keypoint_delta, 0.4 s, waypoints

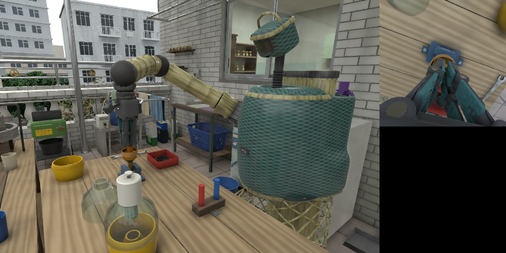R -216 242 741, 0 100 0, -62 0 78, 6. Camera 390, 0 25 97, 100 0 0

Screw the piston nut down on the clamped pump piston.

R500500500480499501520499499
